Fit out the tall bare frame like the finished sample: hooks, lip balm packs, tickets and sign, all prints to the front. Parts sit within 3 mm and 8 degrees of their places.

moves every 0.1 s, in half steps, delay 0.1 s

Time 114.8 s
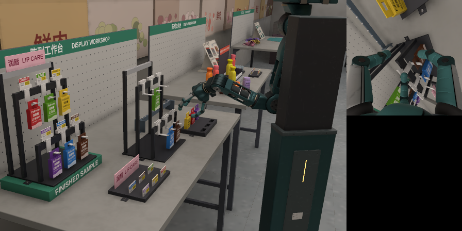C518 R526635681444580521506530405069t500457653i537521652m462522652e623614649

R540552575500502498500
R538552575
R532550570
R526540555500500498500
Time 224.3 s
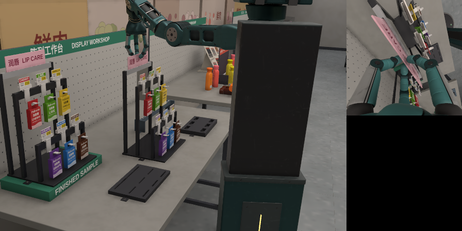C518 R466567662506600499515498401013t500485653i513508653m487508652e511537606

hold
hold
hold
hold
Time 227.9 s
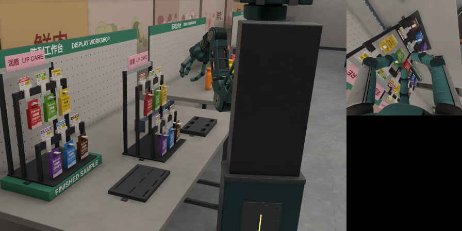C518 R521585653459590516511523403034t500476653i522513653m477513653e560598598

R409468508493500475500t500504500i496498500m505497500
R409468508493500477500t500504498i496498498m504498498
R409468508489500475500t500508497i490494496m509495496
R411470508489500473500t500501500i499500500m501499500
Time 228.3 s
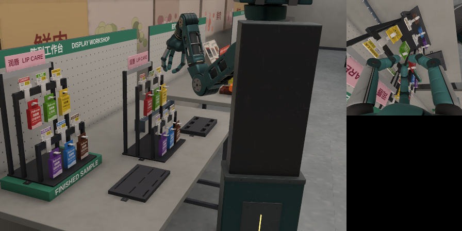C518 R501579655476597509514513402021t500481652i516509652m483510652e539584604

R417482505489500473500t500498501
R427494502489500475500
R447504502492502481500
R470510501495502487500
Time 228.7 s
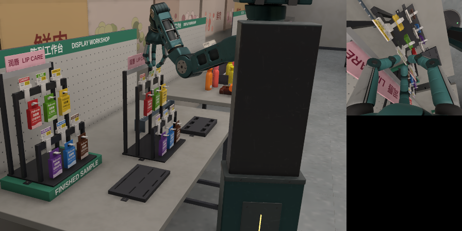C518 R484575656497600500516501401020t500481652i516509652m484509652e523567605

R488510501499500494500
R500504502
hold
R502500500
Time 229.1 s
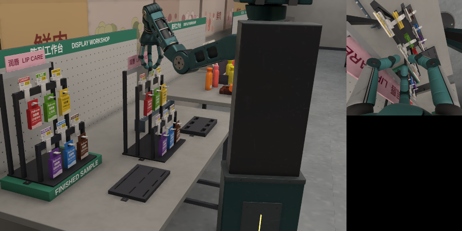C518 R482577656501600499515499401021t500481652i516509652m484509652e519563605

hold
R498510500
R498518500500500498500
R500522500
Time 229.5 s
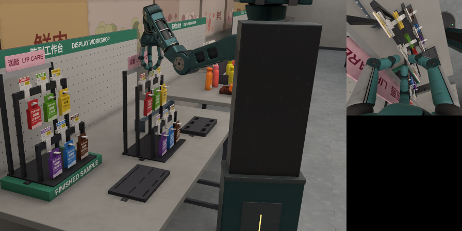C518 R481578656501600499515499401021t500481652i516509652m484509652e520563604

R500520500t500502500i498499500m502499500
R500518502t500505500i496498500m504498500
R500516500
R502510500t500505500i496497500m504498500
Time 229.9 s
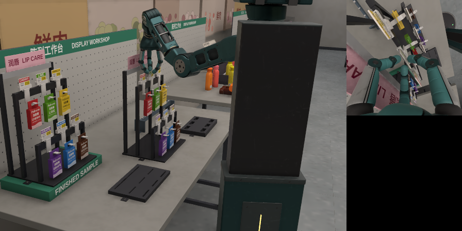C518 R481583656502600499515499401016t500484652i514508653m486508652e520566603

Rt500505500i496497500m504498500
Ri496497500m504498500
Rt500505500i495497500m504498500
Rt500505500i499500500m504497500
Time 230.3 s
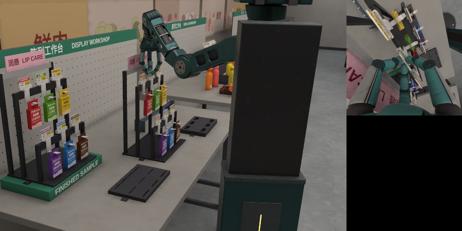C518 R481584656502600499515499401007t500489653i511506653m490506653e521567603

Rt500505500i500500499m505497500
Rt500506500m505497500
Rt500503498i494496497m503498498
R500498500t500506496i488493494m508495494
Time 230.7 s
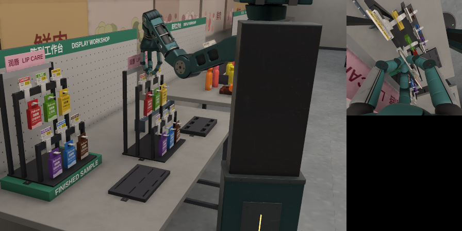C518 R481583656502600499515499401003t500492654i512507653m493504654e521567603

R500492500t500510493i483490491m513493490
R500482498i483490491m513492491
R504478498t500510494
R506478499
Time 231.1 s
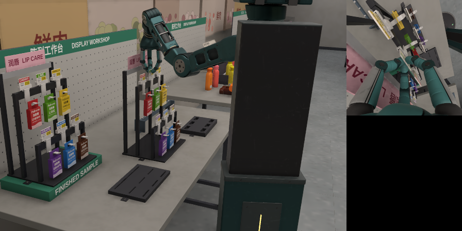C518 R481581656502600499515499401000t500493652i510506653m494504652e520565604

R508478497i484491490
R506480499
R498494504
R491508507
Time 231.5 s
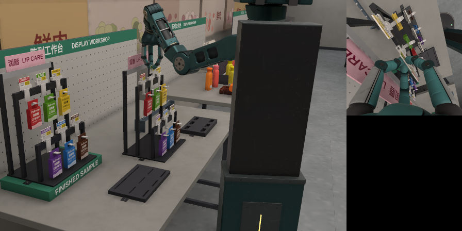C518 R483577656502600499515499401000t500493652i509505653m494504652e520563604

R491510505
hold
R500500498502498502500
hold
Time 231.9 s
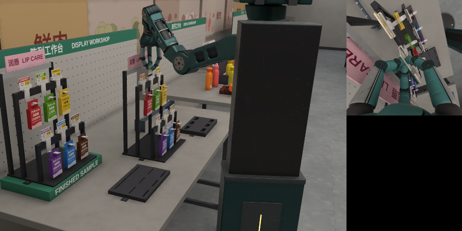C518 R481578656502600499515499401000t500493652i509505653m494504652e519563604

R502500500500500500500
hold
hold
hold
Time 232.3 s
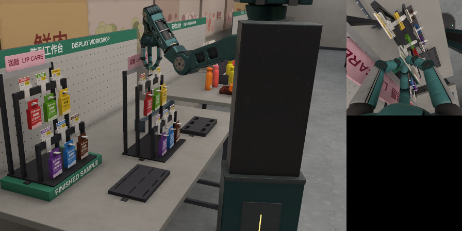C518 R481579656501600500516499401000t500493652i509505653m494504652e520564604

hold
R498502500498502496500
R496508500497502494500
R496514500497502494500
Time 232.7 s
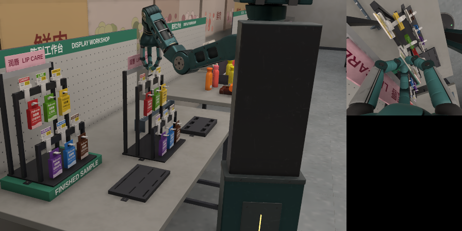C518 R481579656503600499515498401000t500493652i509505653m494504652e519563604

R496518502499502494500
R496518502
R498516502
hold
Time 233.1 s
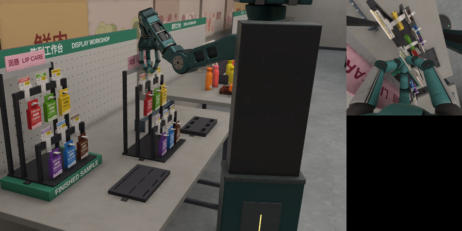C518 R480583657507600498514497401000t500493652i509505653m494504652e518562604

R500502500
hold
hold
Ri485491491
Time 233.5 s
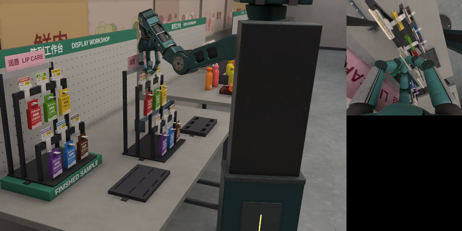C518 R480583657507600498514497401000t500493652i509505653m494504652e519563604

Rt500505496i489494493m508496494
Rt500497499i498499497m499501498
Rt500492500i504502499m493504500
Rt500491501i505503500m492505501
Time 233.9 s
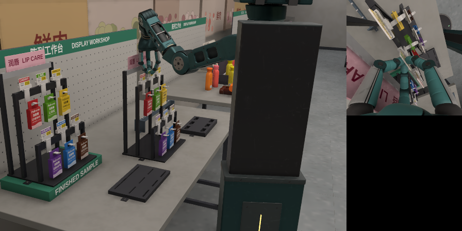C518 R480583657507600498514497401003t500491651i510506652m493504651e519563604

Rt500492502m492505502
Rt500497501m496502501
Ri501500500
Rm501500500
